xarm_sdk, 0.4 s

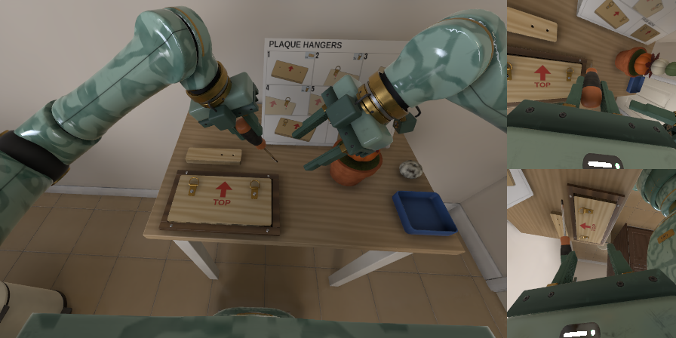R 396 -87 233, 4 59 -80, -93 -27 -25, 56. L 463 18 210, 19 -44 -88, -7 -90 43, 29. Base. Head 1 54. Camera 139 2 517, 59 1 -80, 2 -100 0
right.set_servo_cartesian([396.0, -86.8, 232.9, -162.9, 32.7, -64.4])
right.set_gripper_position(434)
left.set_servo_cartesian([462.5, 18.0, 210.2, 153.9, -11.5, 0.9])
left.set_gripper_position(222)
base.move(0.0, 0.0, 0.0)
head.move(1.4, 53.6)

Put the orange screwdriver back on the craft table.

right.set_servo_cartesian([469.5, -48.6, 229.8, -162.5, 32.6, -64.5])
left.set_servo_cartesian([477.9, 22.3, 199.5, 146.0, -14.2, 14.8])
left.set_gripper_position(2)
base.move(0.1, 0.0, 0.0)
